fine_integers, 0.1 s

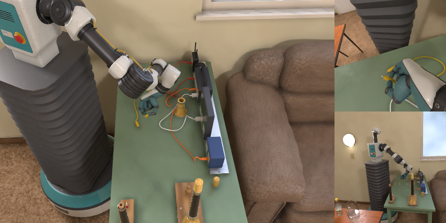R 73 -441 833, -62 -24 -75, 5 94 -35, 1, tips 18 35 106, 19 57 107, 7 45 63, -10 42 56, -22 42 51. Base. Camera -714 -879 1922, 60 26 -76, 41 -91 1
7303,-44146,83295,-2210,-24483,4191,72,1760,3512,10584,1852,5682,10747,674,4487,6269,-997,4220,5608,-2180,4165,5129,0,0,0

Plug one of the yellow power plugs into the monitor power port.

8257,-44250,83840,-3678,-24012,4498,0,1830,3911,10417,1948,5368,10595,674,4489,6260,-1045,4172,5656,-2131,4117,5161,2,-5,0
